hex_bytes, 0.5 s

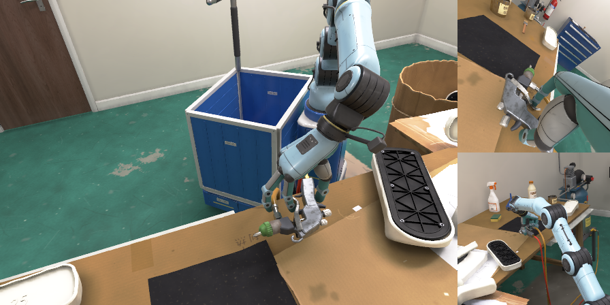R 118 524 502, 5 100 1, -97 5 -24, 69, tips 19 18 148, 22 82 151, 6 129 148, -12 51 67, -26 50 61. Camera 604, -5 60 80, 100 9 0

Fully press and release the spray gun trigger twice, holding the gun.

8008008008008008007618008008008679598117FE7EC804800800800800800800
